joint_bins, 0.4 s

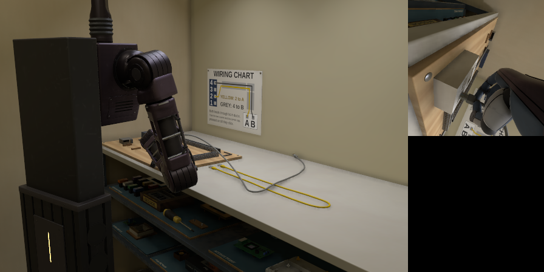R joints 10 12 -59 113 -35 -54 -23, 437 68 917, 88 -27 -40, 30 95 2, 0, tips 12 35 89, 14 53 93, 6 37 53, -8 34 48, -18 34 43. Torso joints 737. Base. Camera -735 -927 1287, 79 58 -20, 59 -81 0

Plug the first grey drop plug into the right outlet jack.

127 129 128 126 127 131 130 0 128 128 128 128 128 128 128 128 128 128 128 128 128 128 128 128 128 128 128
